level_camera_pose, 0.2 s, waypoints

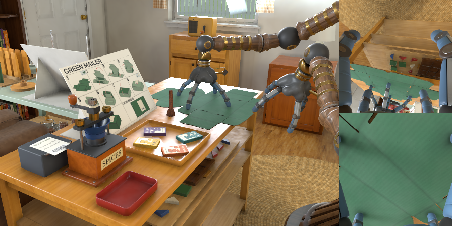R 163 537 1500, 0 100 0, -56 -1 -83, 195, tips 0 -137 159, 138 0 162, 0 138 162, -138 0 162. L 454 479 1254, -24 88 41, 21 45 -87, 195, tips 0 110 179, 110 0 179, 0 -110 179, -110 0 179. Base. Camera 537, 0 37 93, 100 0 0
R541634625500600500444499417195t500500500i500500500m500500500r500500500 L614620563476588541521545413195t500500500i500500500m500500500r500500500 B500500500

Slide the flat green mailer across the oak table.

R546635622500600500446500416195t500499500i499500501r500500501 L613620563
